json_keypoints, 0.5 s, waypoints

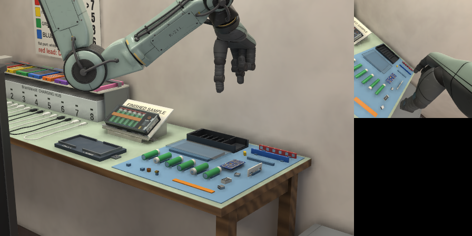R 517 177 276, 0 0 -100, 38 92 0, 63, tips 20 0 148, 20 112 150, 8 53 90, -13 49 80. Camera 631 -1265 596, -17 95 -28, 99 17 0
{"arm": {"points": [517.4, 177.0, 396.5, 501.5, 138.5, 276.5, 533.4, 215.1, 276.4], "thumb": [19.9, 0.3, 148.3], "index": [19.5, 112.0, 150.1], "middle": [7.8, 52.6, 89.8], "ring": [-13.2, 48.6, 79.7]}}

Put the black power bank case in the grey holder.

{"arm": {"points": [515.0, 182.2, 396.5, 499.6, 143.9, 276.5, 530.7, 220.7, 276.6], "thumb": [19.8, 1.0, 148.9], "index": [19.6, 111.1, 149.6], "middle": [7.8, 52.6, 90.3], "ring": [-13.2, 48.5, 79.1]}}
